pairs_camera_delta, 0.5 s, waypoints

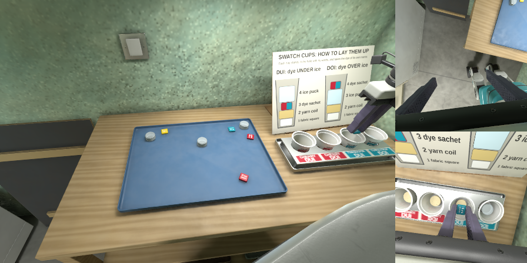R 524 -12 586, -1 67 74, 99 -8 8, 23. L -373 29 63, 0 73 68, 88 -32 34, 128. Base. Head -28 43. Camera 491, 0 -73 -68

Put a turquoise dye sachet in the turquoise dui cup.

R: position x=+2 y=+10 z=+10 rotation rx=-0.1 ry=-0.8 rz=-0.4 grip=+15 | L: position x=+0 y=+0 z=+1 | base forward=+0 left=+0 turn_left=+0.0 | head pan=+0.1 tilt=+0.0
